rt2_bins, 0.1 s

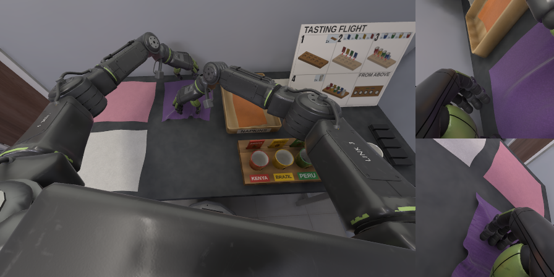R 502 168 15, 8 2 -100, -13 99 1, 54, tips 15 11 124, 21 80 125, 4 80 125, -13 80 122, -28 82 109. L 679 214 44, 33 4 -94, -32 95 -7, 44, tips 15 -18 124, 21 -76 125, 4 -76 125, -12 -77 122, -28 -79 109. Base. Head 10 60. Camera 90 14 538, 49 9 -87, 17 -98 0

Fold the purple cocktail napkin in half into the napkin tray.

0 128 127 128 128 128 128 119 128 128 128 128 128 128 128 128 128 128 128 128 128 128 128 128 128 128 128 128 128 139 128 128 128 128 128 128 128 128 128 128 128 128 128 128 128 128 128 128 128 128
